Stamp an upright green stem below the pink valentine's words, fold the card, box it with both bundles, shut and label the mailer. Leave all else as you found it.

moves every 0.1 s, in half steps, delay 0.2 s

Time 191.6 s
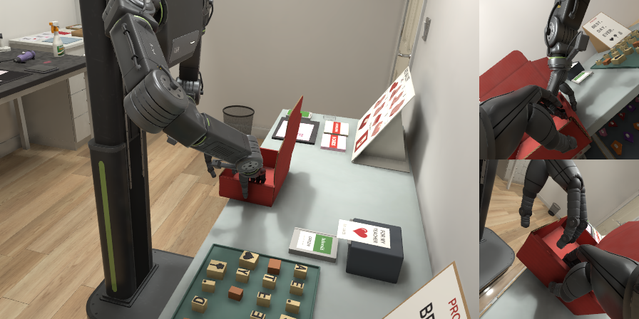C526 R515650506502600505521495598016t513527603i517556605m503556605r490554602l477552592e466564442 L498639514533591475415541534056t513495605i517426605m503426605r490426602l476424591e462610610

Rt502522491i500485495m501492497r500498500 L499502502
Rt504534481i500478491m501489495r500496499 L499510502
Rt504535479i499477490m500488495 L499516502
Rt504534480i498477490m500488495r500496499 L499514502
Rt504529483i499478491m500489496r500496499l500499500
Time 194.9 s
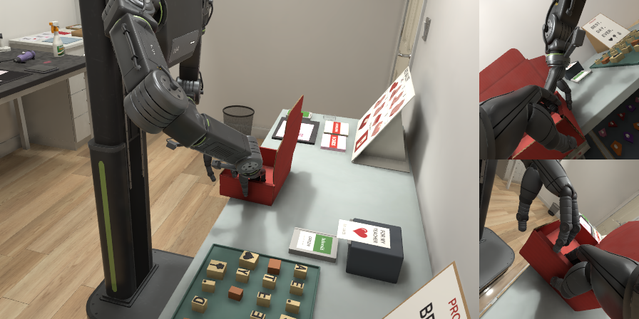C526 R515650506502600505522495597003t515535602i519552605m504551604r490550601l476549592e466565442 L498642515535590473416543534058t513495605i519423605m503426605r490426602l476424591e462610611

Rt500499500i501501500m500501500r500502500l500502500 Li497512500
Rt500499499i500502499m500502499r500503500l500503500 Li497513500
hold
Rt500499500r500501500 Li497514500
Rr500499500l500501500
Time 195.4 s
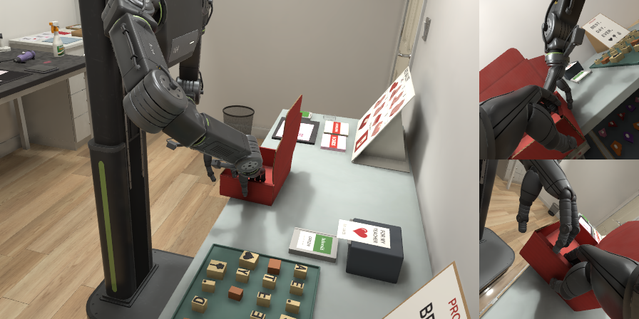C526 R515650506502600505521495598009t515533602i519555605m504554604r490553601l476552592e466565442 L498642515535590473416542534058t513495605i518424605m503426605r490426602l476424591e462610611

Li497515499
Ri501499500 Li497516499
hold
L502510506i497516499
Ri500499500 Li497516499
Li497517499
hold
Ri499499500
L501506510t500498500i498513500m500503500r500502500l500503500
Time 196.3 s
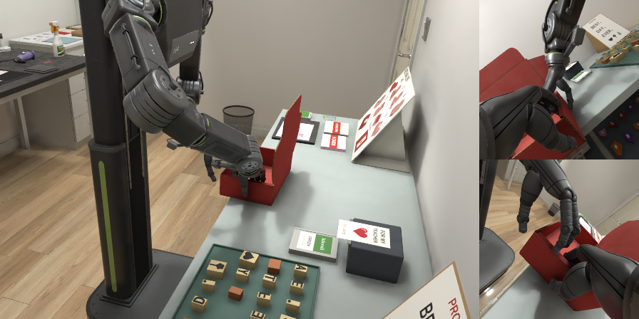C526 R515650506502600505521495598010t515532602i520555605m504554604r490552601l476553592e466565442 L498642514535590473416542534057t513495605i518425605m503426605r490426602l476424591e462610611

L506488529506502507500t500495500i500509500m500505500r500505500l500505500
L513470552509506508500i500507501m500505500l500505500
L524468583511504509500t500496500i500506500m500505500r500505500l500504500
L533476605511500509500t500496500i500504500m500504500r500504500l500503500e522488589
Rm500498500 L538488622513498509500t500496500m500501500e510482599
L541494628515496508500t501484498i500508499m500504499e500474602
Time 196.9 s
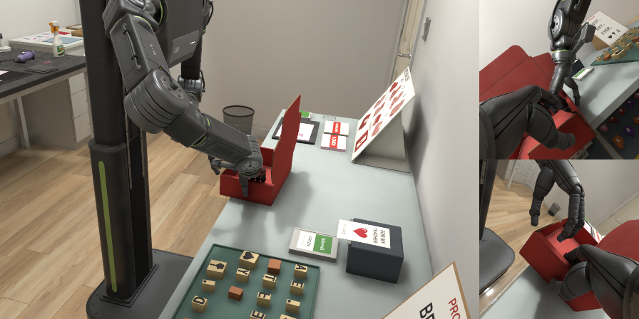C526 R515650506501600505521495598010t515532602i519555605m504554604r490552601l476553592e466565442 L500639522531592476415538537046t513491605i517432605m503432605r490431602l477430592e463610617

L544496629514496506500t500499500i500501500m500501500
L545500625514496506500i500498500
L546518599512496505500
L544532566509496504500
L531530535
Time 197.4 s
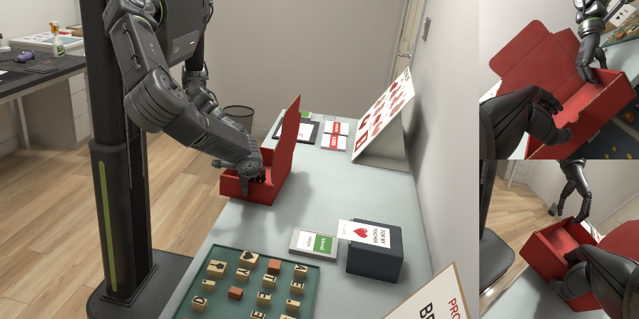C526 R515650506501600505521495598009t515532602i519555605m504553604r490552601l476553592e466564442 L508638547525596485413529539036t513484604i517436605m503435605r490434602l477432592e465605638

Ri500499500 L517518516
hold
Ri500499500
hold
Ri500499500
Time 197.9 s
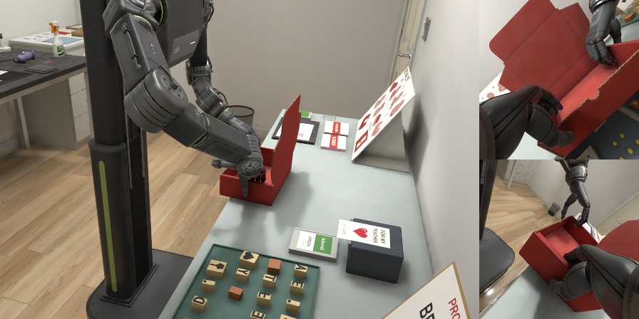C526 R515650506501600505521495598009t515532602i519554605m504553604r490552601l476553592e466564442 L514642556524597489411526538040t513487605i517434605m503435605r490434602l477432592e468602644

L498500501
Ri500499500
L496500501
hold
Rt500500499i500498499
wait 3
R527498498500498500500t498492503i499502501m499500502r499500501 L526500497
R557498494500496500500t499500501i498498500m499501501r499497501l500498500 L552500491500498500500
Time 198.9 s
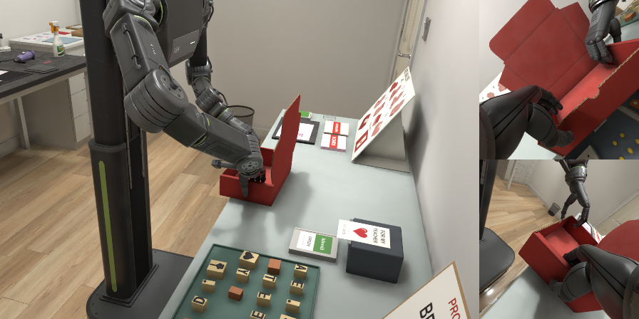C526 R515650506501600505521495598009t515531602i519553605m504552604r490552601l476553592e466564442 L514643556524597490411526538040t513487605i517434605m503435605r490434602l477432592e468602644

R581498491500494500500t501516495i498490497m500496499r500500501l500501500 L574500489500496500500e550510477
R589498491500494500500t504532485i499482493m500491496 L582500489
R590496493500494500500t503525488i499485494r500497500l501497500 L584498488500496500500
R588496493t501518491i499486495m500494498r500495500l501495500 L582498489500494500500
R588496493499494498500t500512495i499489497m500496499 L583496491500494500500t500499500
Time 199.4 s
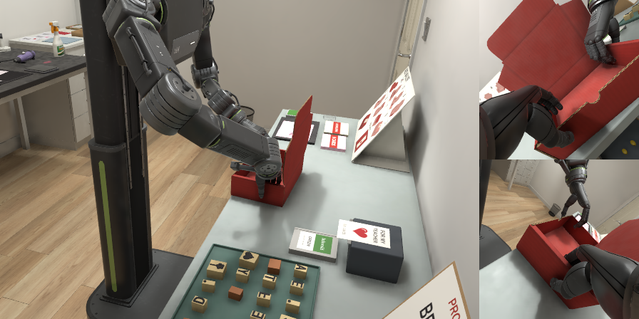C526 R528650505501600505518495598004t514534602i518551605m503550604r490552602l476554592e472567446 L526643554524597490411526537040t512488605i517434605m503435605r490434602l477432592e474603641

R583496492t500507497i500492497m500498499 L578496490500494500500
R561496495499496498500t499504499i500494498m500499499r500498499 L557496494
Rt499501500i500496499 L530498497
Rt499500500i500497499m500501500r500499500
Rt499499500i500498500m500501501r500501500
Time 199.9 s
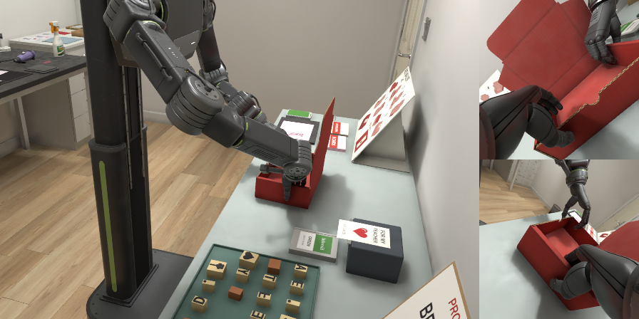C526 R544650503500600506515494599006t514532603i517551605m503550604r489547602l477549592e483570455 L541643552524597491409525534040t513487605i517434605m503435605r490434602l477432592e483604636

Rt499498500i500499500r500499500
R498500501l500499500
Rt500501500r500499500 L497488503500504500500
Ri500500499r500501500l500501500 L490470507500510500500e516486525
Rt500501500i500501500m500501500r500502500l500502500 L501450510501512502500
